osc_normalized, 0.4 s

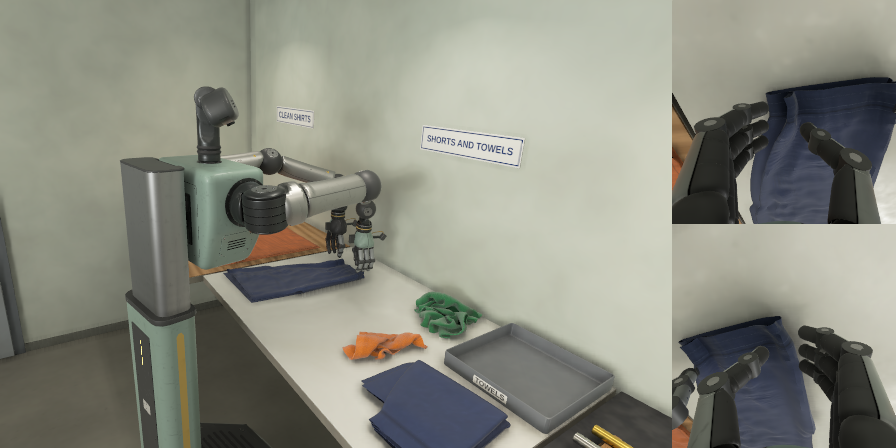R 649 -76 66, 2 6 -100, -38 -92 -6, 34, tips 0 -27 145, 23 25 146, 0 25 146, -23 25 147. L 682 85 67, 0 -3 -100, -39 -92 3, 36, tips 0 28 145, 23 -26 146, 0 -26 147, -23 -26 147. Base. Camera -564 -1098 722, 69 66 -30, 70 -71 5

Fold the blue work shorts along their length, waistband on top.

[0.034, 0.044, -0.071, 0.000, 0.000, 0.000, 0.46, 0.000, 0.000, 0.000, 0.000, 0.000, 0.000, 0.000, 0.000, 0.000, 0.000, 0.000, 0.000, 0.021, -0.059, -0.068, 0.000, 0.000, 0.000, 0.42, 0.000, 0.000, 0.000, 0.000, 0.000, 0.000, 0.000, 0.000, 0.000, 0.000, 0.000, 0.000, 0.000, 0.000, 0.000]
